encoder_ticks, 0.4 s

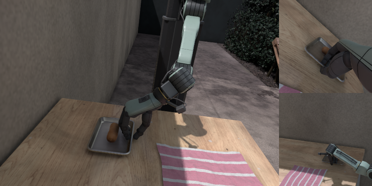R joints 17 41 71 -41 -94 62, 700 -331 23, 0 -11 -99, 2 -99 11, 8, tips 20 42 149, 27 70 150, 5 67 150, -16 67 146. Torso joints 485. Camera 1307 -394 480, -90 11 -43, 6 99 11
2243,2511,2857,1587,978,2753,8,20,42,149,27,70,150,5,67,150,-16,67,146,485

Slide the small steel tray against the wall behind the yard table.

2243,2511,2857,1587,978,2753,0,21,56,144,27,62,148,5,62,148,-16,62,146,485
